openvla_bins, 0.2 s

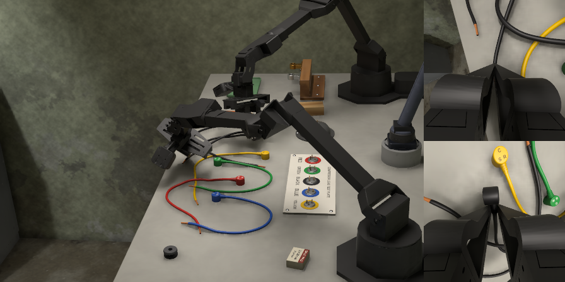R 102 -19 1932, 6 98 17, -71 16 -69, 8. L -65 37 1902, 4 49 87, 82 48 -31, 0. Camera 1659, -6 -90 -43

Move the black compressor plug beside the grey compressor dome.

134 123 127 109 124 137 0 128 128 128 128 128 128 0
